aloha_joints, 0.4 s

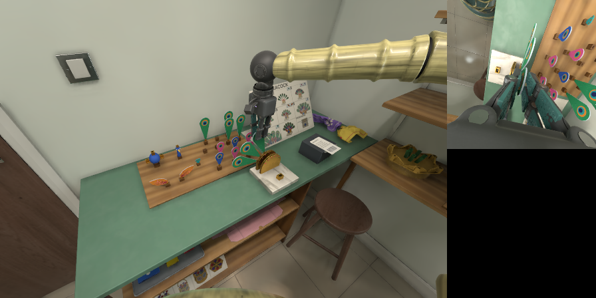R joints 126 38 63 107 -67 -82 -59, 698 -136 220, 2 -6 -100, 87 50 -2, 13. Torso joints 496. Base. Head 0 39. Camera 136 -1 596, 78 0 -63, 0 -100 0
[2.192, 0.667, 1.106, 1.870, -1.168, -1.438, -1.035, 0.12, 0.496, 0.000, 0.000, 0.000, -0.002, 0.679]

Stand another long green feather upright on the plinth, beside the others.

[2.197, 0.666, 1.108, 1.871, -1.165, -1.440, -1.033, 0.12, 0.496, 0.000, 0.000, 0.000, -0.002, 0.679]
